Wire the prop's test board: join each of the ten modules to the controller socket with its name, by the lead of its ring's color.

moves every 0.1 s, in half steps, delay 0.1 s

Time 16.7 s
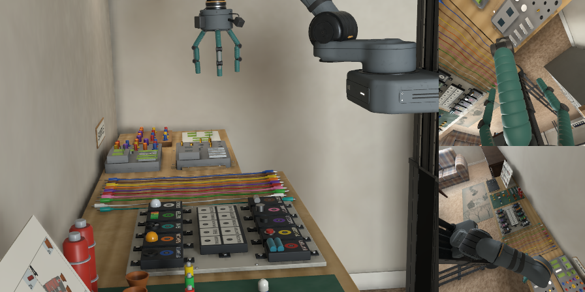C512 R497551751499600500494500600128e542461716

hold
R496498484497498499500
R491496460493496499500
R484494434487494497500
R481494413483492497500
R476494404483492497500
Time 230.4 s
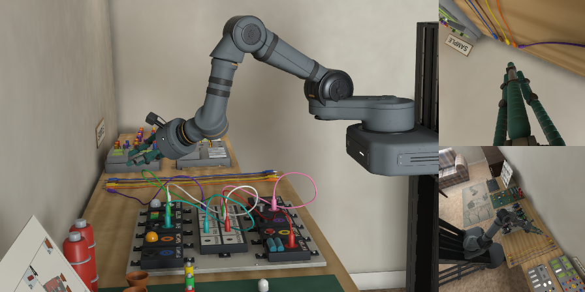C512 R435605687424542550526590464023e512521659

R483538511516486492500
R488528508511490495500
R493518504507494496500
R497510499504496498500
hold
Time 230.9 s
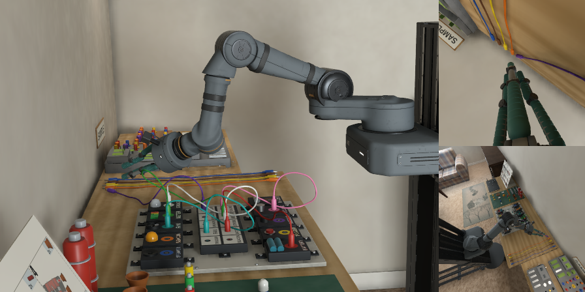C512 R431613690422541547535591479023e509528661

R500500500
hold
hold
R495504498500506500500
R490510494500514500500
R486518487500520500500
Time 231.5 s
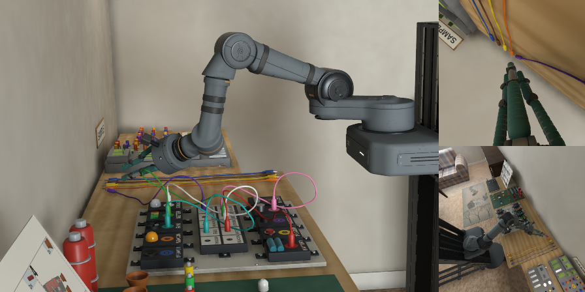C512 R431614690423541549534591478023e507529659

R486520487502522499500
R487518488502520499500
R491514491500516500500
R494508492498510501500
R495506496500506500500
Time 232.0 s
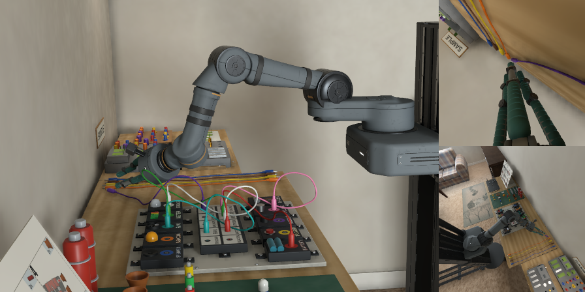C512 R427618686433541562530591472023e504537650

R497504499500504500500
hold
hold
hold
R488502513
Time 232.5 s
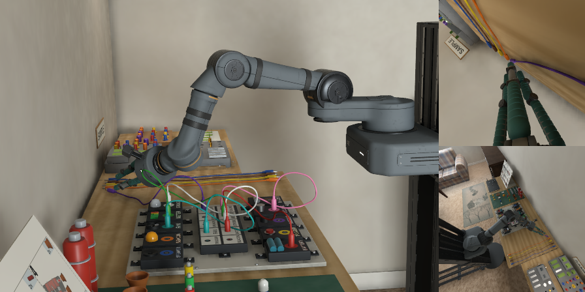C512 R427619686435541563529591471023e504538649

R474506524500502500500
R469510532
R472512525
R481514516
R492518506500500500500
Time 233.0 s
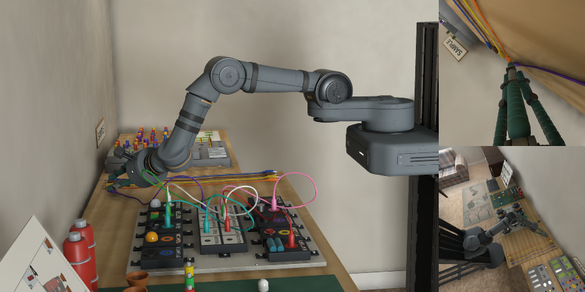C512 R420622692435541564529591471023e501543654

R496514502
R500510500500500500477
R501506502
R501506502
R500504500
